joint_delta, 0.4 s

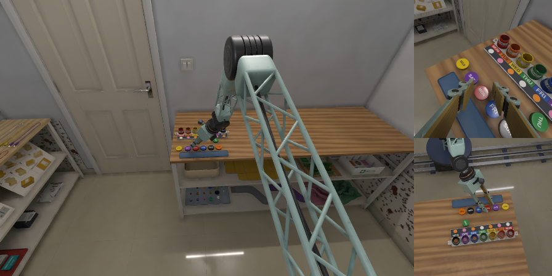R joints -5 63 87 84 23 -120, 1033 220 54, 40 42 -82, 73 -68 0, 50. Torso joints 208. Camera 66 204 870, 78 -5 -62, -6 -100 0

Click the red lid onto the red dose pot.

R500506497504501495500
